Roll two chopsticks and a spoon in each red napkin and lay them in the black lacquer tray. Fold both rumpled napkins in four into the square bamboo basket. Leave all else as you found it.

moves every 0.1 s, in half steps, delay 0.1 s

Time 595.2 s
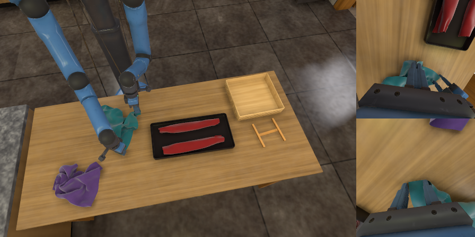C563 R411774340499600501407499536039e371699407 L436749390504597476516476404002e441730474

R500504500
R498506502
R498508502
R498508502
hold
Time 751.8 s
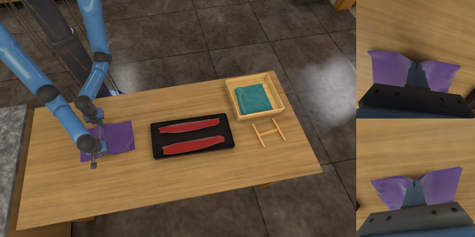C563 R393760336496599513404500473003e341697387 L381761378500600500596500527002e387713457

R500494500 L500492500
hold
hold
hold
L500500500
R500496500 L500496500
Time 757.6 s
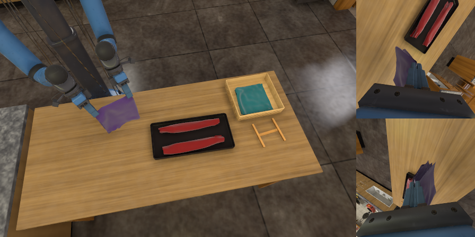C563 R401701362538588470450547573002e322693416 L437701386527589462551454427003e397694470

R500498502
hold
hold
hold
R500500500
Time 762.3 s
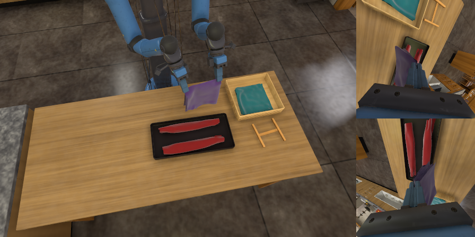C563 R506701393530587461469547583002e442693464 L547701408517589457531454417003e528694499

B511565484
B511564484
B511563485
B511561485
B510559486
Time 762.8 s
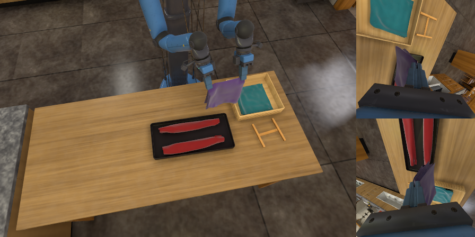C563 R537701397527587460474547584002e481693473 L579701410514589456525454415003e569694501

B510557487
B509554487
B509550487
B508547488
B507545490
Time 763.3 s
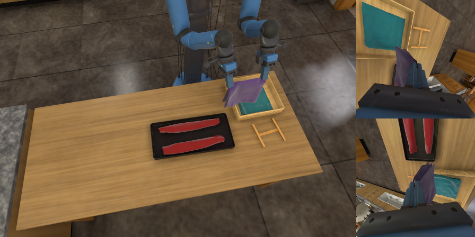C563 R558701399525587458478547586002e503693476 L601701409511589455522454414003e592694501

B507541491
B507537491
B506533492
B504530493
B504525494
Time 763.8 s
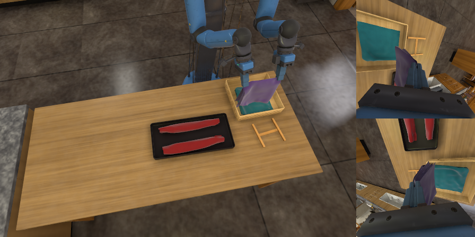C563 R577701399523587457482547586002e526693479 L620701408510589455518454413003e616694501

B504521494
B503517496
B502513497
B501508498
B501504499
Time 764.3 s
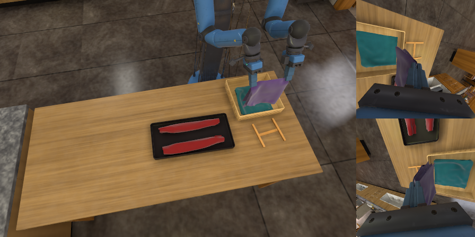C563 R585701399523587457483547587002e534693480 L628701408509589454517454413003e624694500

hold
hold
hold
hold
hold
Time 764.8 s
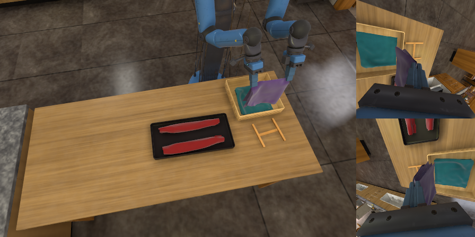C563 R585701399523587457483547587002e534693480 L628701408509589454517454413003e624694500

hold
hold
hold
hold
hold
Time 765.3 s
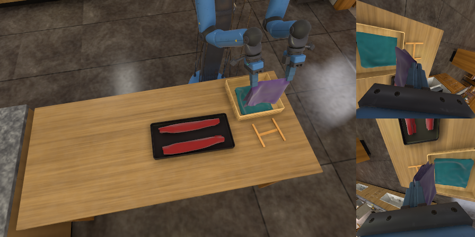C563 R585701399523587457483547587002e534693480 L628701408509589454517454413003e624694500

hold
hold
hold
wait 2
R500500500 L500500500
R502502496 L502502496
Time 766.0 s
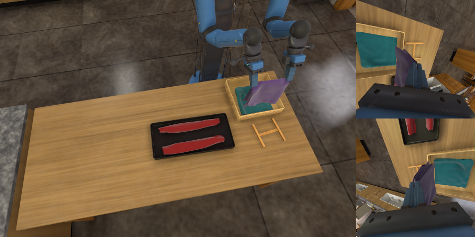C563 R585701399523587457483547587002e534693480 L628701408509589454517454413003e624694500

R506504490502500500500 L506504490
R512510480 L514510480502500500500
R518514472502500500500 L518514472504500500500
R520516468504500500500 L520516468504500502500
R522516466504500500500 L522516468
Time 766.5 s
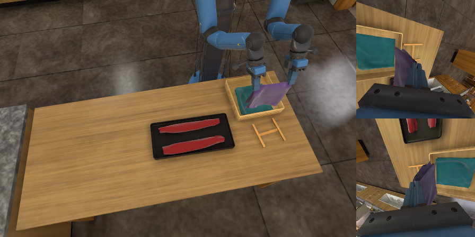C563 R589704394523588459483545588002e537691476 L632704402509590456517456412003e625693495

R522516466504500502500 L522518468502500500500
R522516468504500502500 L520516468504500500500
R520516468 L520516468
R518518470502500500500 L520518470502500500500
R514524474502500500500 L516524474502500500500
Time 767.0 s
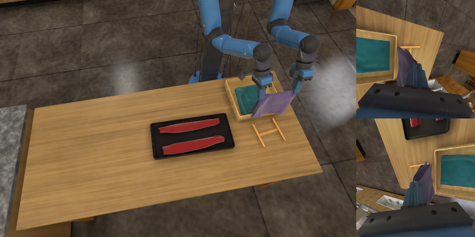C563 R595709384521590462482541589002e541687468 L638709393508591459517458411003e627690489

R510530478502500500500 L510528478502500500500
R506534484 L506536484
R504538488 L504540488
R502540490 L502540492
R500540492 L502540494
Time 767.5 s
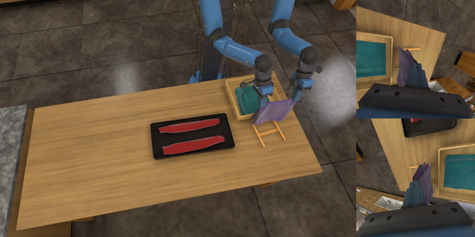C563 R597719380521591463482540590002e542686466 L639719388508591460518459410003e628690487

R498534500 L500536502
R498528512 L498528512
R496522526498500498500 L494520524498500500500
R492514536 L492514536
R490512542498500500500 L492512542498500500500
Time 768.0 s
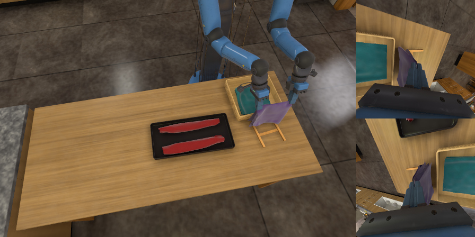C563 R596727384522590462482542589002e539689472 L639727392508591459518458411003e627692494

R492512544498500500500 L492510544498500500500
R494512542498500500500 L492512542498500500500
R492512540498500500500 L492514540498500500500
R492516538 L492516540
R492518540 L492518540498500498500
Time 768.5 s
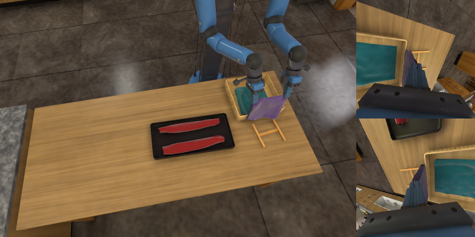C563 R593730394522589461482543588002e535693480 L637730403508590458518457412003e626695504

R492518540 L492518538
R492520538 L492520538
R494522538 L492522538
R494522538 L492522538
R492522538 L494522538
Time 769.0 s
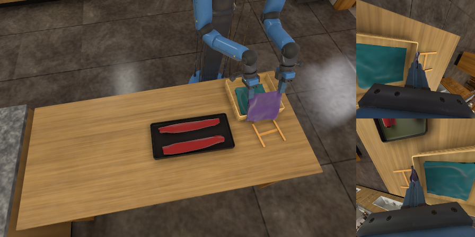C563 R591736406522589461482543588002e528696490 L634736414509590457518456412003e625697518

R492522538 L494522538
R492524538 L492522538
R492524536 L492524536
R494528534 L494528534502502500500
R494530532 L494530532
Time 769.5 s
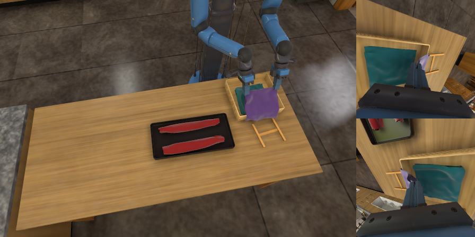C563 R589742415522589461482543588002e524697497 L632742423509590457518456412003e625697527

R494532530 L494532532502500502500
R494530530502500500500 L494532532
R494528530 L494530530
R494526528 L494526528
R496520522 L496520522
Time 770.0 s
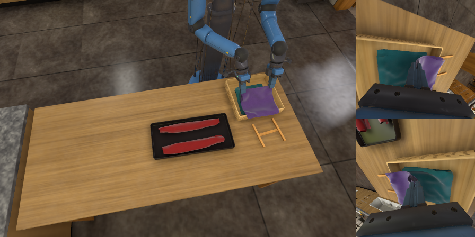C563 R587751424522590461482543589002e518697503 L630751432508590458518457411003e625696537

R498512514 L498512514
R498508508 L498506506502500500500
hold
L500500500
hold
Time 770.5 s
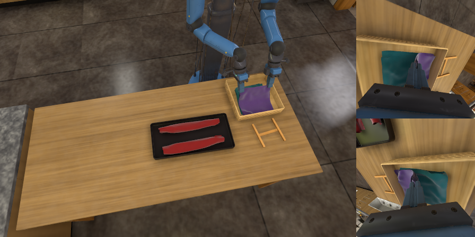C563 R587753426522590461482543589002e517697504 L630753434508591459518458411003e625695538

hold
R500502504 L500502504
R498508508502502500500 L498508508
R496514512 L498514512
R498516516 L496518516
R498518518 L496518518502500500500
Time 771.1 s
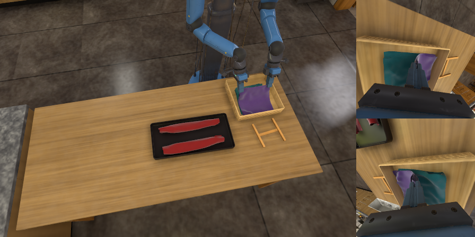C563 R586755428522590462483542589002e516697505 L630755436508591459518458411003e625695541

R496518518 L496518518
R496520518502500500500 L498518518
R496520518 L498520518
R496518516 L496520516
R496518516 L496518518502500500500
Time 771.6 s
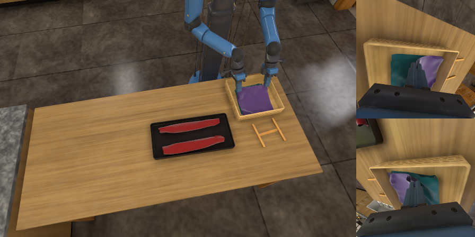C563 R585761432521590463482541589002e513696507 L629761441508591459518459411003e625694544

R496518518 L496516518
R496518518 L496518518
R496518518 L496518518
R496518518 L498518516
R498514514 L498514514
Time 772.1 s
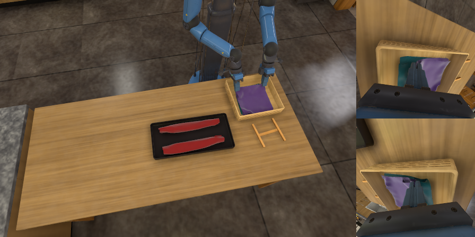C563 R584765437521590463482541589002e511696508 L627765445508591460518459411003e626693547

R498510510502500500500 L498510510
hold
hold
R500500500
hold
hold
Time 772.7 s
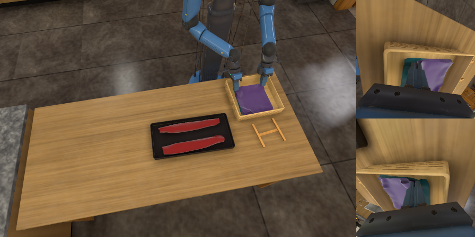C563 R584768439522591463482540590002e510696509 L627768447508591460518459411003e626693548

hold
hold
L498500500
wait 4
R500500500500500500523 L500500500500502500524
R500500502504500502500 L500500502504500500500
R500500504508500502500 L500498504508500502500
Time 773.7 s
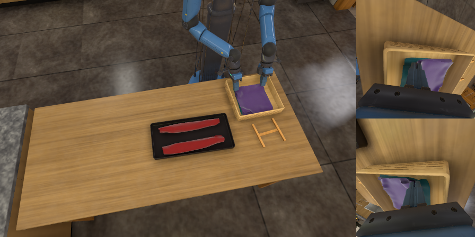C563 R584768439522591463482540590002e510696509 L627768447508591460518459410003e626693548

R498498504510500502500 L498498504512500502500
R498498504512500502500 L498500504512500502500
R500500504514500502500 L500500504512500502500
R500500506514500502500 L500500506514500502500
R498500506512500502500 L500500504512500502500
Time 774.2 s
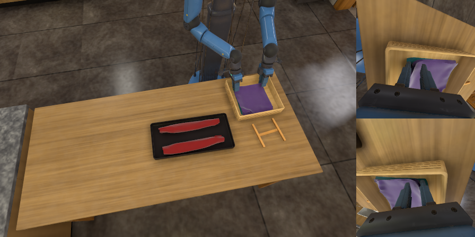C563 R584768440519595474481530594025e513696507 L627767449506595470519470407027e626694543

R498500504510500502500 L500500504510500502500
R500498502
hold
hold
hold
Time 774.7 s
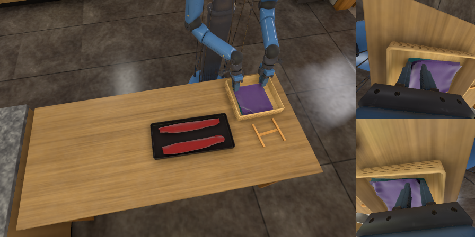C563 R584767441518596479481524595025e515697506 L627768449505597476519475405027e625695542

hold
hold
R500496502504500500500 L498494504504500502500
R500490506508500502500 L498488506510500502500
R498482508512500502500 L498482506512500502500
R498476508514500502500 L498476508514500502500
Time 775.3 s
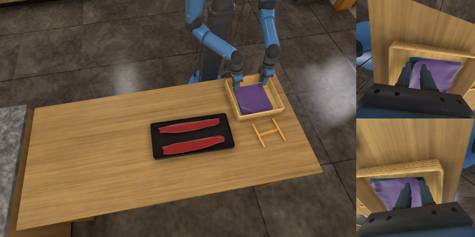C563 R583765442517597485481519596025e515697505 L626765450503598481519481404027e625695540

R498472504512500502500 L500472506512500502500
R500468500508500502500 L500468500508500502500
R500466498504500502500 L500468498
R500466498504500502500 L500468498504500500500
R500466498 L500466498504500500500
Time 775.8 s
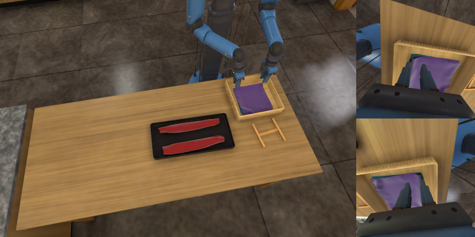C563 R583758442516598491480512597025e517697504 L626758451502599488520488403027e625695538

R500468498504500500500 L500466498504500500500
R500468498504500500500 L500466498504500500500
R502466498504500500500 L500466498504500500500
R502466498504500502500 L502466498504500502500
R500466498504500502500 L502468498504500502500
